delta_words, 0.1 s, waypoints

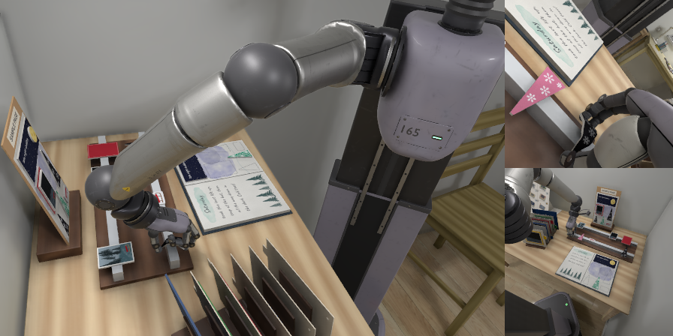R -91 585 497, 0 100 0, 94 0 34, 38, tips 13 13 105, 20 64 105, 5 63 105, -8 34 53. Base. Camera 623, 7 61 79, 99 -11 0

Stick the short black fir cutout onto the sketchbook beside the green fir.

R up 7 tipaway 0 open 7t500497500i500504500m500505500r500500502 B500500500
